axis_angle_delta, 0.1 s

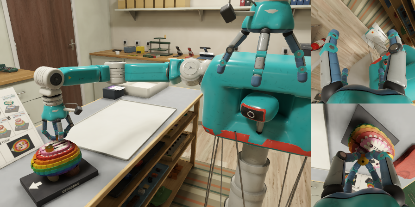R 420 -624 164, -1 0 -100, 88 -47 0, 18, tips 0 -16 120, 16 0 120, 0 15 120, -16 0 120. L 418 -18 457, 0 0 -100, 0 -100 0, 126, tips 0 73 123, 73 0 123, 0 -73 123, -73 0 123. Base. Camera 895 -7 550, -84 -42 -35, -45 89 1

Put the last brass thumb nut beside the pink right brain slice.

right position: 0.0 0.1 -0.2; gripper: 0.3; thumb: 0.0 2.7 -2.0; index: -3.8 -0.2 -3.3; middle: 0.0 -3.7 -3.1; ring: 3.8 -0.2 -3.4
left position: 0.0 0.0 0.0
base: 0.0 0.0 0.0
